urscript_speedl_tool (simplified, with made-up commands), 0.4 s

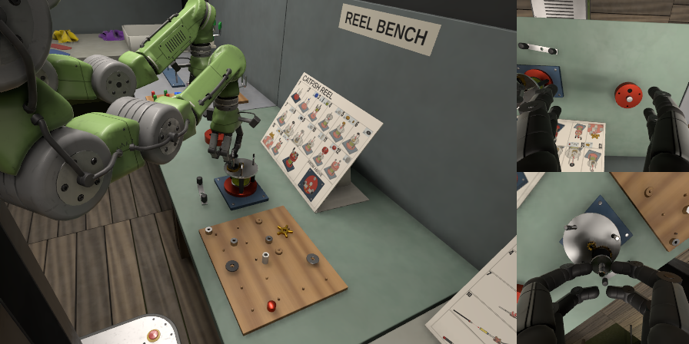R -64 462 729, 0 100 -1, -29 -1 -96, 23, tips 18 -21 130, 18 19 131, -18 12 128, -18 -13 128. L -153 389 923, 0 100 0, -44 0 90, 126, tips 18 74 147, 18 -74 147, -18 -74 147, -18 74 147. Base. Camera 588, 3 57 82, 100 -6 0

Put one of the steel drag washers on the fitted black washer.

right: speedl(in_tool([-0.001, 0.002, 0.069, 0.00, 0.00, 0.00]), a=5)
right: rq_move(238)
right: set_thumb([0.002, -0.002, 0.002])
right: set_index([0.000, 0.000, 0.000])
right: set_middle([0.000, 0.000, 0.000])
right: set_ring([0.000, -0.001, 0.003])
left: speedl(in_tool([0.000, 0.000, 0.000, 0.00, 0.00, 0.00]), a=5)
left: rq_move(0)
left: set_thumb([0.000, 0.000, 0.000])
left: set_index([0.000, 0.000, 0.000])
left: set_middle([0.000, 0.000, 0.000])
left: set_ring([0.000, 0.000, 0.000])
set_base([0.000, 0.000, 0.000])
